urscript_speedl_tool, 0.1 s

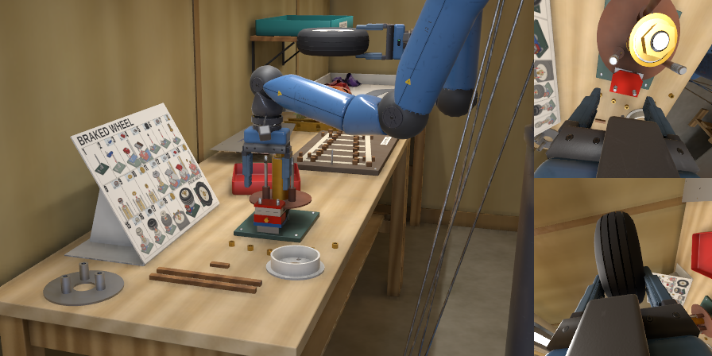R 263 154 1937, -99 0 16, 0 100 0, 68. L -2 425 1449, 0 100 0, 97 0 -24, 78. Camera 556, 0 28 96, 100 1 0

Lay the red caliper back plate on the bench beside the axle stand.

speedl(in_tool([0.000, 0.000, 0.000, 0.00, 0.00, 0.00]), a=5) # right
rq_move(99) # right
speedl(in_tool([0.011, 0.002, 0.005, 0.00, 0.00, 0.00]), a=5) # left
rq_move(44) # left
